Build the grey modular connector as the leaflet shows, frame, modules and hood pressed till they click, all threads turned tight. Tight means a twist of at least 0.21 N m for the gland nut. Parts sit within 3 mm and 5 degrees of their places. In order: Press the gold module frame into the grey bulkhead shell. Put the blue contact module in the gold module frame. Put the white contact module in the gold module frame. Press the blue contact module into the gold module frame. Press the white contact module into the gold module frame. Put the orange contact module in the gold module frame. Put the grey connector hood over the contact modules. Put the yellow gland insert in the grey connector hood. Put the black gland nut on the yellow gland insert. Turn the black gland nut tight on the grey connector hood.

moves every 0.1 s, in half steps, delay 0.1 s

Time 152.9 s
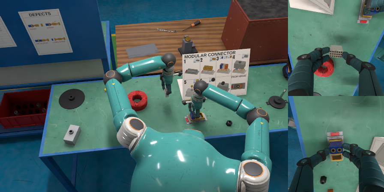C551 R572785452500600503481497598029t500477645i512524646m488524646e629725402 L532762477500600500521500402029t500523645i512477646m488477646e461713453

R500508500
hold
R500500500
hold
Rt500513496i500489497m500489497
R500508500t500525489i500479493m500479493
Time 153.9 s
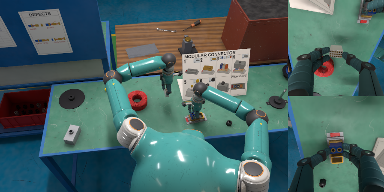C551 R572789452500600503481497598026t500479644i512522646m488522646e628727401 L532762477500600500521500402029t500523645i512477646m488477646e461713453

R500518500t500524490i500480493m500480493
R500520500t500526489i500479493m500479493
R500524500t500529486i500476491m500476491
R500528500t500533483i500473490m500474490
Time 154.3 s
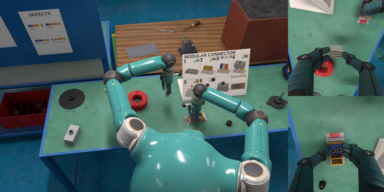C551 R572791452499600503481497598027t500478644i512523646m488523646e628727401 L532762477500600500521500402029t500523645i512477646m488477646e462713453

R500530500t500535482i500472489m500472489
hold
Rt500534482
R500518500
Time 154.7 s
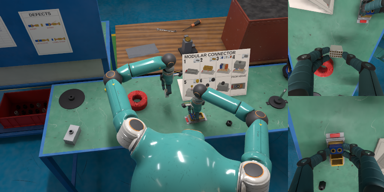C551 R572791452499600503481496598027t500479644i512522646m488522645e628727401 L532762476500600500521500402029t500523645i512477646m488477646e462713453

R500508500
R500500500 L501496504500500500500
R500494500
R500494500
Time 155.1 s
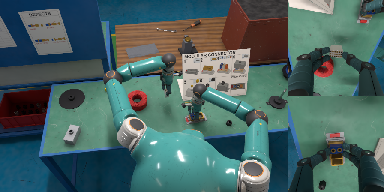C551 R572791452499600503481497598027t500479644i512523646m488522646e628727401 L532762477500600500521500402029t500523645i512477646m488477646e462713453

R500494500
hold
hold
hold
